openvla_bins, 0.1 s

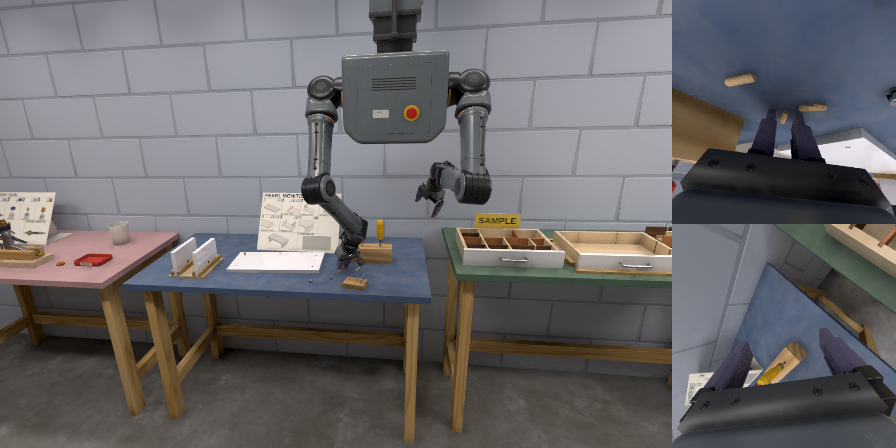R 395 -77 1700, -9 63 77, 57 67 -48, 94. L 30 182 1739, -21 65 73, -90 17 -40, 24. Base. Camera 748, -4 -95 -32

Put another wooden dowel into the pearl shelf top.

128 128 128 128 128 128 255 128 128 128 128 128 128 0 128 128 128
